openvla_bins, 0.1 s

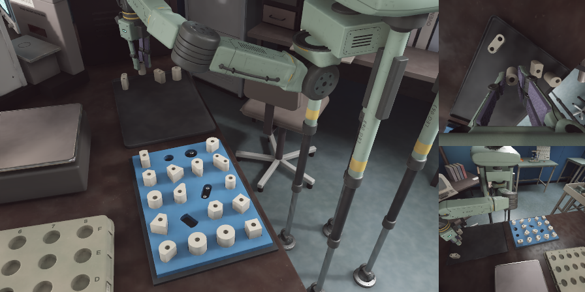R -255 -271 1206, 0 77 64, 64 -49 58, 22. Base. Camera 659, 0 -77 -64

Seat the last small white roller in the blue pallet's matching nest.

134 139 115 128 128 129 31 128 128 128
